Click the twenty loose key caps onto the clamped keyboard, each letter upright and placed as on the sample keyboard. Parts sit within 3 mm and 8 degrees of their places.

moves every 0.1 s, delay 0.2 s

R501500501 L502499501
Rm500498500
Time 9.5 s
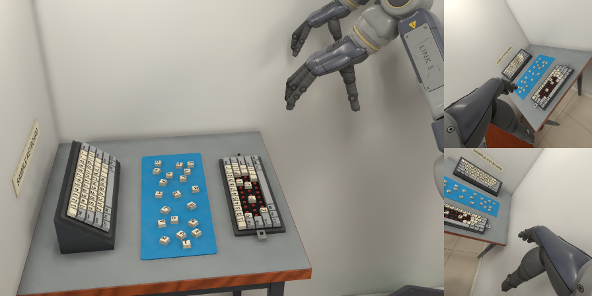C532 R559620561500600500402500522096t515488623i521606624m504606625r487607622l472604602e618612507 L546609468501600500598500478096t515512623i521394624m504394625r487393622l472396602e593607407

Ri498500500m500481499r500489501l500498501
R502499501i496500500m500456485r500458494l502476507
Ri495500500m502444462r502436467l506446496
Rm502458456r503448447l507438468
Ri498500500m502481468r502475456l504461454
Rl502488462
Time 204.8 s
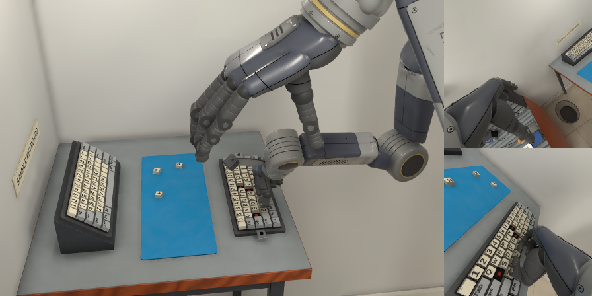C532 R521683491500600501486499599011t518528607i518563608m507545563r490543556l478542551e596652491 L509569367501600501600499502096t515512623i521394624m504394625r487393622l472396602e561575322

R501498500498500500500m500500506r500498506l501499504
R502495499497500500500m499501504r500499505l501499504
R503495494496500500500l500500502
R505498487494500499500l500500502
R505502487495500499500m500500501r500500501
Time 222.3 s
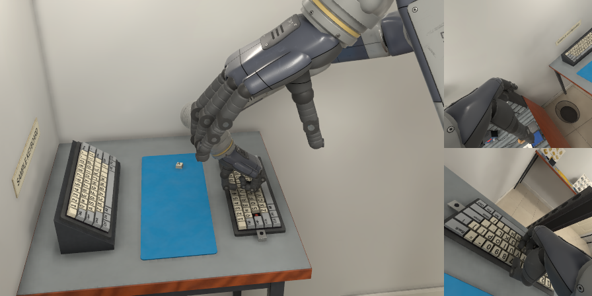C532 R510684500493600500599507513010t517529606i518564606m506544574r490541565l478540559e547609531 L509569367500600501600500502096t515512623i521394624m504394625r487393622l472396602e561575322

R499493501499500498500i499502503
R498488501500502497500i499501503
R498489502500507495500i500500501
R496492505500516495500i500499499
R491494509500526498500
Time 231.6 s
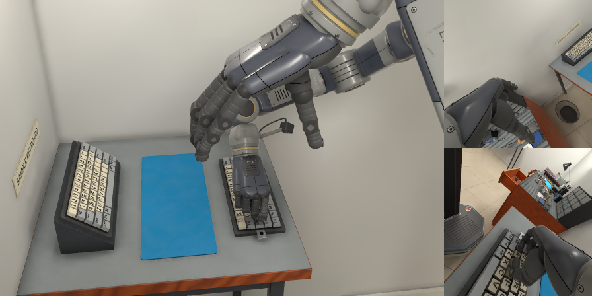C532 R517683478500600501518501402011t518529607i517565608m506544570r490541562l478540555e574623542 L509569367501600500600499502096t515512623i521394624m504394625r488393622l472396602e561575322

R495502515505500501500r500500502l500500502
R498505508l500500502
R501507502
R501508500
R501508501l501499501
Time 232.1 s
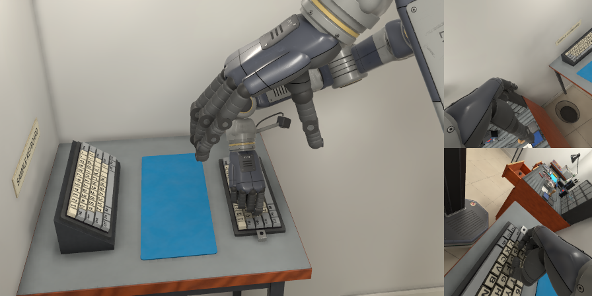C532 R515683484498600508518508402010t518529606i518565607m507544574r490540566l478540558e573622543 L509569367501600500600499502096t515512623i521394624m504394625r487393622l472396602e561575322

R502507501
R502502502500500500500i499503504e499498501
R502493503498500500500e499495504
R502490502498500500500i499504504e500496503
R501492500i500501501e499498501
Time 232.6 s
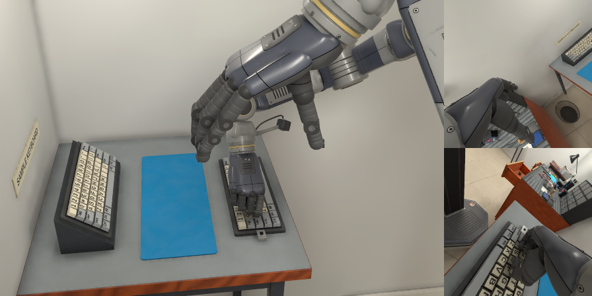C532 R515684483499600507518507402010t518529606i518564607m507544574r490540566l479539559e573621544 L509569367501600501600499502096t515512623i521394624m504394625r487393622l472396602e561575322

Ri500499499e498500499
hold
hold
hold
R501497504497503499500t499496500i499504499
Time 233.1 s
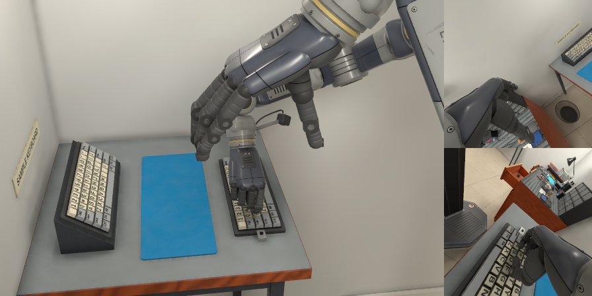C532 R515681484499600505518505402011t518529606i517566608m507544574r490540566l479539559e573621544 L509569367501600500600499502096t515512623i521394624m504394625r488393622l472396602e561575322

R501492507495508499500t498488501i498512499
R500484512496516500500t497484505i498516504
R499477517498522500500i498512505
R499474519500526500500e526496511
R499473519500527500500e525494511
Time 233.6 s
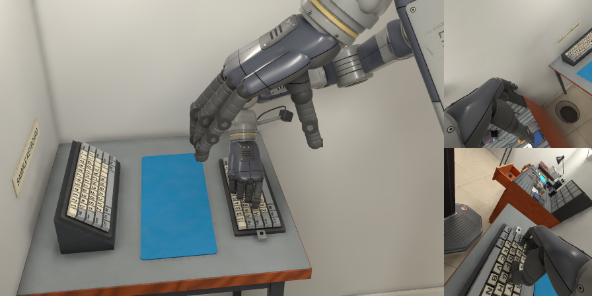C532 R515676487500600500501500400030t516516609i516579610m506544574r490540566l479539559e582622546 L509569367501600500600499502096t515512623i521394624m504394625r488393622l472396602e561575322

R499474519500526500500
R499475518500525500500
R499482513500519500500
R500489507500511500500
R500495503500505500500
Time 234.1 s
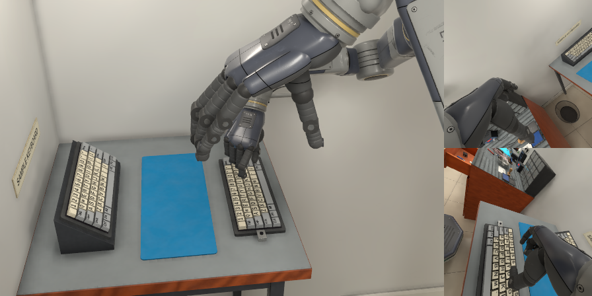C532 R514663497500600500454500411036t515512611i515582613m506544574r490540566l479539559e594620551 L509569367501600500600499502096t515512623i521394624m504394625r487393622l472396602e561575322

hold
hold
hold
hold
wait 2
R502499500
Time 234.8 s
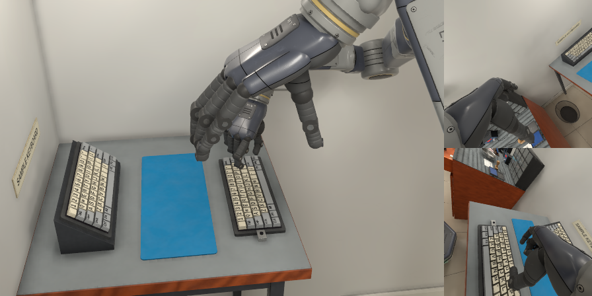C532 R513661498500600500448500414036t515512611i515582613m506544574r490540566l479539559e595620551 L509569367501600500600499502096t515512623i521394624m504394625r488393622l472396602e561575322

hold
hold
hold
hold
hold
hold
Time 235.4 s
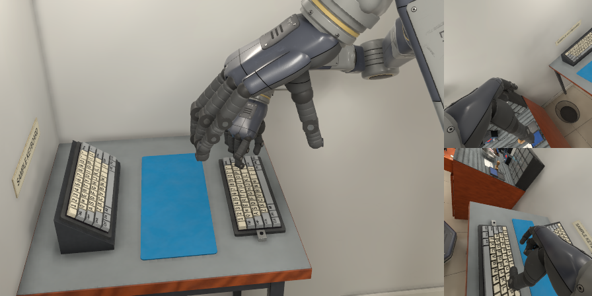C532 R514661499500600500448500414036t515512611i515582613m506544574r490540566l479539559e595620551 L509569367501600500600499502096t515512623i521394624m504394625r487393622l472396602e561575322

hold
hold
hold
hold
hold
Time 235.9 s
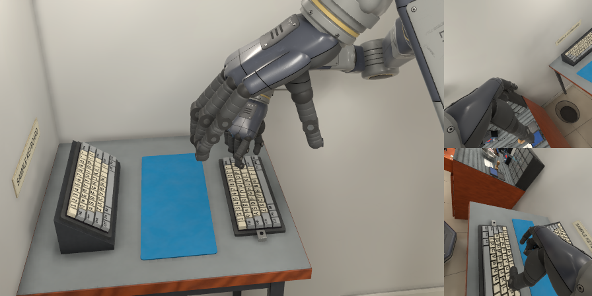C532 R513661499500600500448500414036t515512611i515582613m506544574r490540566l479539559e595620551 L509569367501600500600499502096t515512623i521394624m504394625r487393622l472396602e561575322

done
